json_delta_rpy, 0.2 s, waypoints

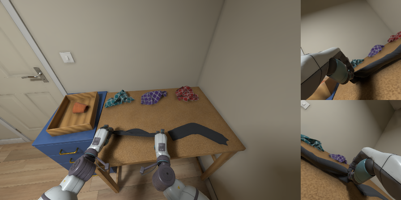R 543 -104 856, 70 -14 -70, 69 -13 71, 0, tips 21 53 151, 29 69 154, 6 66 152. L 605 211 857, 70 -14 -70, -69 14 -71, 0, tips 21 -53 151, 29 -69 154, 6 -65 153. Base. Head -6 41. Camera 167 -8 1505, 75 -8 -66, -10 -99 0

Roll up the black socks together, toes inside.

{"right": {"position": {"x": -2.0, "y": -0.4, "z": -2.3}, "thumb": {"thumb_x": 3.0, "thumb_y": 18.9, "thumb_z": -8.0}, "index": {"index_x": -0.4, "index_y": -14.9, "index_z": -6.1}, "middle": {"middle_x": 0.3, "middle_y": -4.3, "middle_z": -2.1}}, "left": {"position": {"x": -1.6, "y": 4.2, "z": -3.0}, "rotation": {"roll": 0.1, "pitch": 0.1, "yaw": 0.0}, "thumb": {"thumb_x": 2.5, "thumb_y": -18.2, "thumb_z": -7.8}, "index": {"index_x": -0.5, "index_y": 15.1, "index_z": -6.5}, "middle": {"middle_x": 0.4, "middle_y": 2.7, "middle_z": -1.7}}, "base": {"forward": 0.0, "left": 0.2, "turn_left": 0.0}}
